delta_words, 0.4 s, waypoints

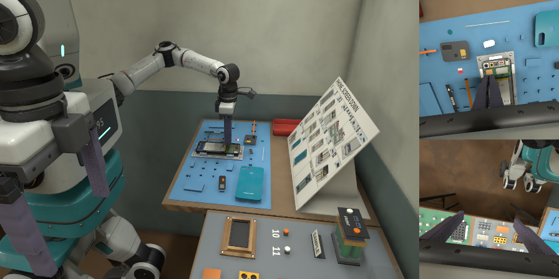R -192 283 283, 0 100 0, 14 0 99, 128. L 53 530 931, 0 100 0, -18 0 -98, 4. Base. Camera 568, -2 49 87, 100 3 0

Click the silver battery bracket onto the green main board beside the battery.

L down 5 close 3 B500500500
